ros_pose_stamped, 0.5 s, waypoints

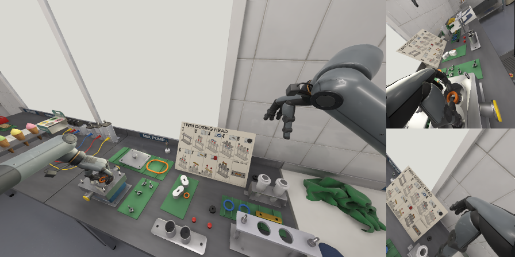R 531 -276 423, 0 0 -100, 100 0 0, 96, tips 17 -13 122, 29 106 123, 6 107 125, -18 107 121. L 512 452 111, -1 0 -100, -25 97 0, 12, tips 17 -26 108, 26 -65 110, 6 -45 65, -13 -42 58. Base. Camera 140 3 660, 83 3 -55, 4 -100 0
right_pose: {position: {x: 0.5309, y: -0.2755, z: 0.4231}, orientation: {x: -0.707, y: -0.707, z: 0.000, w: 0.000}}
right_gripper: {position: 0.0960}
right_thumb: {thumb_x: 0.0168, thumb_y: -0.0127, thumb_z: 0.1219}
right_index: {index_x: 0.0291, index_y: 0.1060, index_z: 0.1235}
right_middle: {middle_x: 0.0056, middle_y: 0.1070, middle_z: 0.1246}
right_ring: {ring_x: -0.0180, ring_y: 0.1068, ring_z: 0.1211}
left_pose: {position: {x: 0.5116, y: 0.4525, z: 0.1111}, orientation: {x: 0.125, y: -0.992, z: 0.000, w: 0.005}}
left_gripper: {position: 0.0124}
left_thumb: {thumb_x: 0.0175, thumb_y: -0.0259, thumb_z: 0.1079}
left_index: {index_x: 0.0256, index_y: -0.0647, index_z: 0.1098}
left_middle: {middle_x: 0.0056, middle_y: -0.0448, middle_z: 0.0649}
left_ring: {ring_x: -0.0134, ring_y: -0.0419, ring_z: 0.0581}
base: {forward: 0.0000, left: 0.0000, turn_left: 0.000}

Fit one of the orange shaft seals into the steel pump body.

right_pose: {position: {x: 0.5306, y: -0.2758, z: 0.4233}, orientation: {x: -0.707, y: -0.707, z: 0.000, w: 0.000}}
left_pose: {position: {x: 0.5125, y: 0.4480, z: 0.1089}, orientation: {x: 0.125, y: -0.992, z: 0.004, w: 0.018}}
left_gripper: {position: 0.0000}
left_thumb: {thumb_x: 0.0181, thumb_y: -0.0275, thumb_z: 0.1066}
left_index: {index_x: 0.0255, index_y: -0.0606, index_z: 0.1077}
left_middle: {middle_x: 0.0056, middle_y: -0.0449, middle_z: 0.0649}
left_ring: {ring_x: -0.0133, ring_y: -0.0416, ring_z: 0.0584}
